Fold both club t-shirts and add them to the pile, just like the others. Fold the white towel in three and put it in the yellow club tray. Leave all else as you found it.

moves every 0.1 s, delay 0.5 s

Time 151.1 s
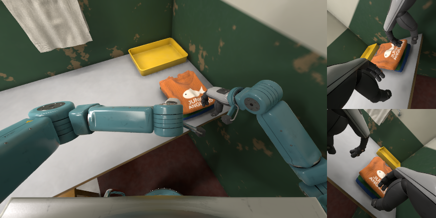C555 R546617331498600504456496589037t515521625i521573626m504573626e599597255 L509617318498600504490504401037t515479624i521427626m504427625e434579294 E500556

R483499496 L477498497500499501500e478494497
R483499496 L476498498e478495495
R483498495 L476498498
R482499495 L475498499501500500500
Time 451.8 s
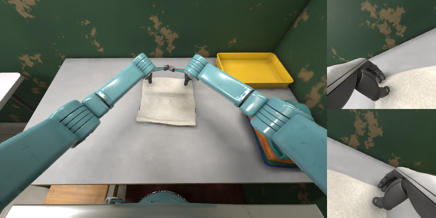C555 R530629381487598512539494592028t515526624i522568625m504569625e571577294 L482629383512598512540506409019t516469623i521435624m504433624e445579293 E500556

R498503498t500503499i500498500m500498500 L502503497t500500501
R499503498t500504499i500497500m500498501 Lt500498500i500503500m500502501
R499504498t500503500 L502503498m500501501
R499504498t500505499i500495499m500498501 L502504498t500495498i500505499m500502500
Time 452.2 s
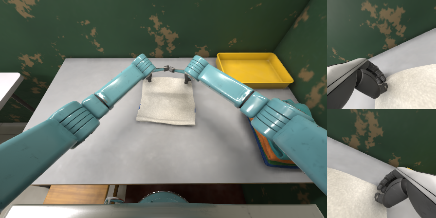C555 R530629380487598512539494592006t516540621i521559623m504563623e572577294 L482629382512598513540507408003t516459620i521442623m504438623e445580292 E500556

R498504497t500504499m500498501 L502504497t500496499m500502501
R498505497t500505499i499494499m500498501 L502504497t501493497i499506498m500503500
Rt500504499i499495499 L502504497t501492497
R498505498t501507498i499493498m500499501 L502504497t501488495i499509496m500503499
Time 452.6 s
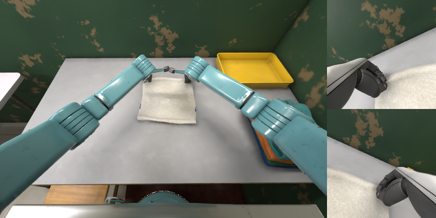C555 R529629379486598512539494592000t517545620i521556623m504559622e573578293 L482629382513598513539507408000t516457621i521443623m504442623e444580292 E500556

R498504498m500499501 Lt501487495i500510497
Rt501510496i500491497m500498501 L502504498t502485493i500512495m500504499
L502504498t502484493m500504499
R498505498t502515493i499487495m500497499 Lt502483493i499513495
